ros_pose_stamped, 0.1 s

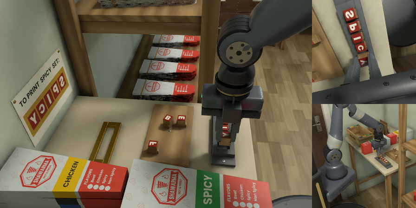R 367 -177 56, 0 0 -100, -91 41 0, 19. Base. Camera 596 189 500, -16 -75 -64, -96 26 -6
pose: {position: {x: 0.3670, y: -0.1770, z: 0.0563}, orientation: {x: 0.543, y: -0.840, z: 0.000, w: 0.002}}
gripper: {position: 0.0191}
base: {forward: 0.0000, left: 0.0000, turn_left: 0.000}

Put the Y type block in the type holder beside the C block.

pose: {position: {x: 0.3673, y: -0.1782, z: 0.0504}, orientation: {x: 0.543, y: -0.840, z: 0.000, w: 0.001}}
gripper: {position: 0.0112}
base: {forward: -0.0002, left: 0.0000, turn_left: 0.000}
